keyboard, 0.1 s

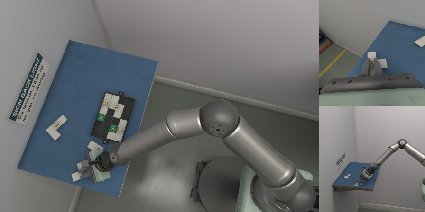R -293 1007 23, -73 64 -26, -34 0 94, 12. Base. Camera 1983, 0 96 28, 100 0 0

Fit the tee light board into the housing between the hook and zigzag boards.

> r9 w1 e1 x12
